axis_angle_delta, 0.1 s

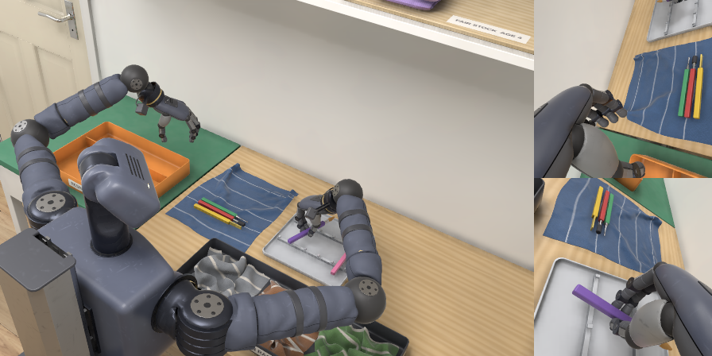R 593 -122 68, 0 0 -100, 24 97 0, 7, tips 15 36 124, 23 58 125, 7 58 125, -10 43 56, -22 42 51. L 541 309 204, 6 6 -100, -71 71 0, 62, tips 15 -8 125, 21 -85 125, 4 -85 125, -13 -86 122, -28 -88 109. Camera -437 -707 1183, 64 45 -62, 61 -79 5

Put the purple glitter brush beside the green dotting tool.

right position: -0.7 3.4 -0.1; rotation: -0.01 0.00 -1.00 8.8; gripper: 0.0; thumb: 0.2 1.4 -0.5; index: -0.1 -0.8 -0.3; middle: 0.0 -0.7 -0.4; ring: 0.0 0.0 0.0; little: 0.0 0.0 -0.1
left position: 0.0 0.0 0.0; gripper: 6.2; thumb: 0.0 0.0 0.0; index: 0.0 0.0 0.0; middle: 0.0 0.0 0.0; ring: 0.0 0.0 0.0; little: 0.0 0.0 0.0
